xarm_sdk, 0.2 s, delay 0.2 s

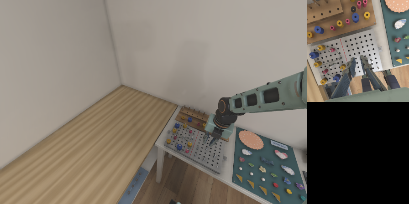R 421 148 80, 10 2 -99, 11 -99 0, 20. Base. Camera -14 184 646, 60 45 -66, 60 -80 0
arm.set_servo_cartesian([421.4, 148.2, 80.0, -179.8, -6.0, 6.1])
arm.set_gripper_position(120)
base.move(0.0, 0.0, 0.0)

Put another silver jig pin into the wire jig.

arm.set_servo_cartesian([480.2, 219.8, 96.4, -179.7, -5.8, 6.1])
base.move(0.2, 0.1, 0.0)
